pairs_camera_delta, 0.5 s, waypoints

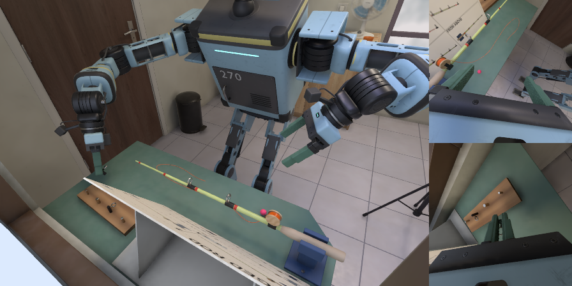R -362 86 712, 5 98 18, -47 -13 87, 8. L 186 8 582, -62 54 58, 20 -60 77, 110. Base. Camera 562, -5 -79 -61

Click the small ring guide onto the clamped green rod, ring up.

R: position x=+31 y=-23 z=+19 rotation rx=+7.0 ry=+32.4 rz=-10.2 grip=-8 | L: position x=+0 y=+0 z=+0 | base forward=+0 left=+0 turn_left=+0.0
